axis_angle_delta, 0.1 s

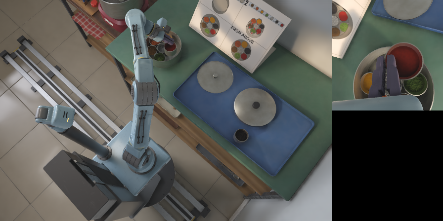R 537 196 128, 41 -63 -66, -85 -53 -2, 4. Base. Camera 54 -316 1166, 20 27 -94, 69 -73 -6

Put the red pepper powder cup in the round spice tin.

position: 0.2 0.3 -0.2; rotation: -0.68 -0.42 -0.59 0.2; gripper: 0.0
base: 0.0 0.0 0.0
